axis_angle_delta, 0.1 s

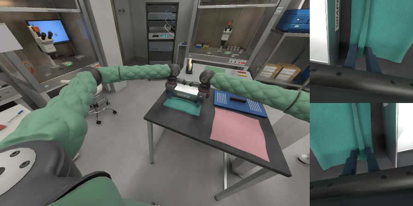R 788 19 779, 0 0 -100, 100 -3 0, 22. L 794 229 779, 0 0 -100, -100 3 0, 21. Base. Camera 140 40 1272, 69 34 -64, 44 -90 0

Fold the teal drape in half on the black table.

right position: 0.6 0.0 0.2
left position: 0.6 0.0 0.2; gripper: 2.2
base: 0.0 0.0 0.0
